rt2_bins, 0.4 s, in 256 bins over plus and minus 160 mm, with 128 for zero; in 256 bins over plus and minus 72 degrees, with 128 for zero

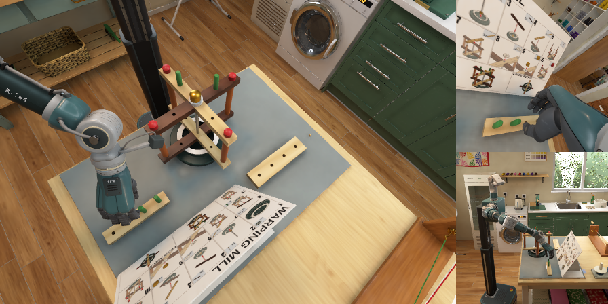R 652 -176 135, 1 -2 -100, 96 -27 1, 28, tips 15 26 125, 21 69 125, 4 69 126, -13 69 122, -28 71 109. Base. Camera 833 -50 726, -35 24 -91, 40 91 9

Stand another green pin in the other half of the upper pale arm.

0 128 128 106 129 128 129 180 128 128 128 128 128 128 128 128 128 128 128 128 128 128 128 128 128 128
